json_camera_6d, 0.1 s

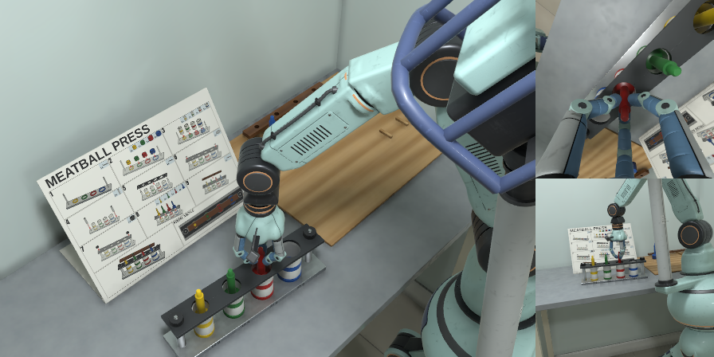R -14 153 1226, 0 69 72, -79 -44 42, 11, tips 0 -14 146, 12 7 146, -11 6 146. Base. Camera 1128, 0 -69 -73
{"arm": {"position": [-0.014, 0.153, 1.226], "rotation": [-0.612, 0.573, -0.545, -0.791, -0.441, 0.424], "gripper": 0.011, "thumb": [0.000, -0.014, 0.146], "index": [0.012, 0.007, 0.146], "middle": [-0.011, 0.006, 0.146]}, "base": [0.000, 0.000, 0.000]}

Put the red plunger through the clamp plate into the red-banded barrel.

{"arm": {"position": [-0.013, 0.159, 1.232], "rotation": [-0.611, 0.573, -0.546, -0.791, -0.441, 0.423], "gripper": 0.000, "thumb": [0.000, -0.003, 0.141], "index": [0.001, -0.002, 0.139], "middle": [-0.001, 0.001, 0.140]}, "base": [0.000, 0.000, 0.000]}
